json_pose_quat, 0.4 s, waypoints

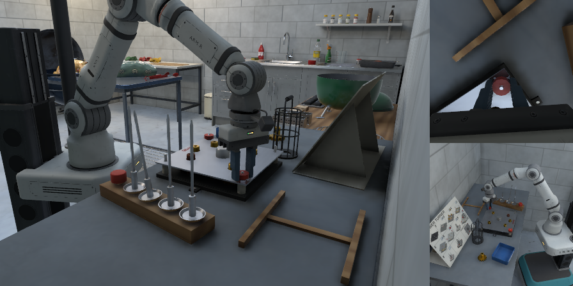R 562 -252 50, 0 0 -100, -81 -59 0, 29. Base. Camera 565 -950 356, -9 94 -31, 99 10 1
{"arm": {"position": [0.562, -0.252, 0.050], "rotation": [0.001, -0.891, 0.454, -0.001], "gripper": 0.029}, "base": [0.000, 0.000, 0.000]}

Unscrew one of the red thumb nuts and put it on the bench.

{"arm": {"position": [0.562, -0.251, 0.050], "rotation": [0.001, -0.910, 0.415, -0.001], "gripper": 0.039}}
